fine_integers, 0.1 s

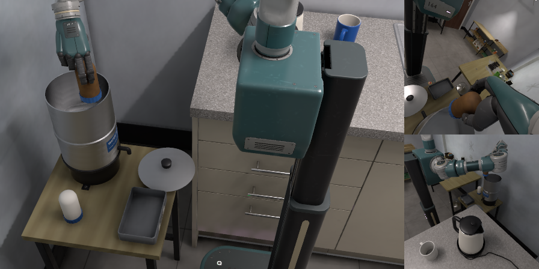R 505 -99 441, 1 0 -100, -43 90 -1, 43, tips 15 18 124, 24 76 125, 6 75 125, -10 43 56, -22 42 51. Base. Camera 84 771 1189, 9 -68 -72, -99 -15 2
50526,-9942,44071,-6908,30592,-82,4256,1482,1832,12434,2435,7630,12536,576,7545,12529,-1016,4262,5555,-2189,4158,5077,0,0,0

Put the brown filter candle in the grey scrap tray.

46625,-6628,43347,-534,31369,55,2762,1845,5433,11232,2188,5682,12057,556,5769,11936,-1030,4289,5519,-2136,4115,5144,-11,3,1
